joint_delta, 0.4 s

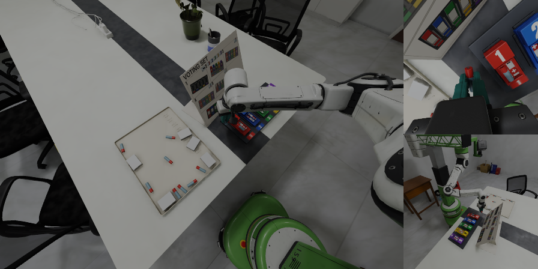R joints 89 64 -119 125 52 -84 74, 666 -158 100, 1 0 -100, -47 -88 0, 12. Torso joints 509. Base. Head -42 65. Camera 487 154 658, 31 -28 -91, -67 -74 0

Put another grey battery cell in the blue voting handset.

R602611451467562628131488 B500500500 E500499
